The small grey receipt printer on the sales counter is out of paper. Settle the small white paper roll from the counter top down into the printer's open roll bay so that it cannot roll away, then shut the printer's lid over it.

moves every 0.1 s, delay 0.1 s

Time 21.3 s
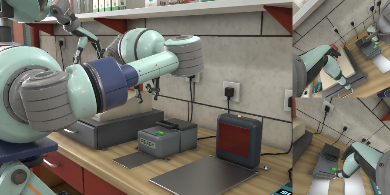C511 R497553527507600506590492543028t515517624i515577626m507544574r490540566e514509442 L441523546499600500424499435096t515512623i521394624m504394625r487393622e336472537

hold
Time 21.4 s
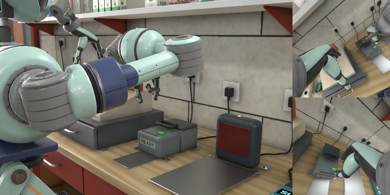C511 R497553527507600506590492543028t515517624i515577626m507544574r490540566e514509442 L441523546499600500424499435096t515512623i521394624m504394625r487393622e336472537

done
